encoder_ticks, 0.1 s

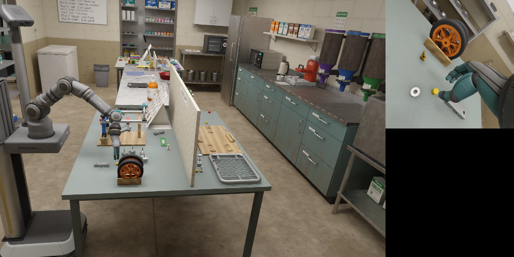R joints 18 43 2 85 -50 51 105, 522 -240 61, 0 0 -100, 1 -100 0, 31, tips 13 18 104, 17 61 105, 4 63 105. Torso joints 581. Base. Camera 651 -1655 831, 18 90 -38, 98 -17 8
2253,2533,2069,3019,1484,2633,3239,31,13,18,104,17,61,105,4,63,105,581,0,0,2048

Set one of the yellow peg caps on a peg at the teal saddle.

2241,2575,2055,3016,1468,2605,3274,28,13,21,104,17,60,106,4,61,105,581,0,0,2048
